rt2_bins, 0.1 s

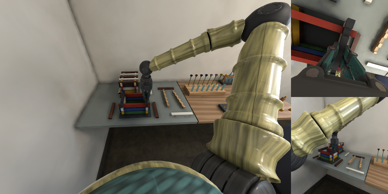R 628 -291 135, 0 0 -100, -40 -92 0, 16. Base. Head -26 41. Camera 126 -38 622, 68 -33 -66, -44 -90 0

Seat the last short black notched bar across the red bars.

0 128 128 128 128 128 128 235 128 128 128 128 128
